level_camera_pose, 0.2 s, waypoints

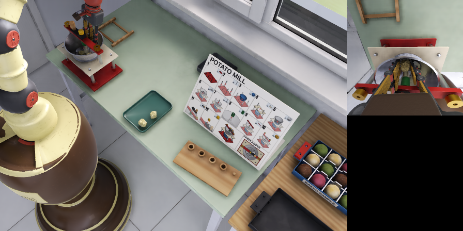R -379 1098 1092, -22 97 -11, 72 9 -69, 29. Base. Camera 1254, 0 85 53, 100 0 0
R405775523478597489572509431029 B500500500

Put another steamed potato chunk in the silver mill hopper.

R405775523479597490572509431044
